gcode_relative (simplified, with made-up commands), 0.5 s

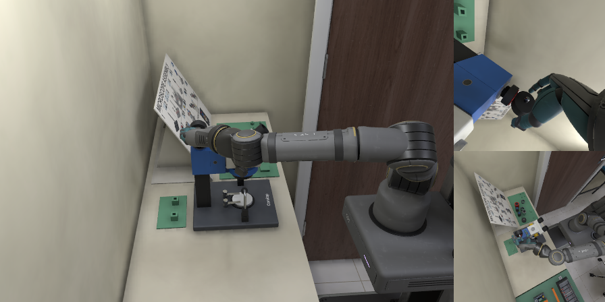R 590 -74 1087, -1 -97 -26, 100 -1 0, 41, tips 12 3 104, 13 76 105, 5 37 57. Base. Camera 559 764 1597, -4 -82 -57, -100 6 -2

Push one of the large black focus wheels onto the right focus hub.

G91 G1 X-0.5 Y-6.6 Z10.4 A50.7 B-0.2 C-0.2 S43.8
M100 (middle) 0.0 -0.6 3.8
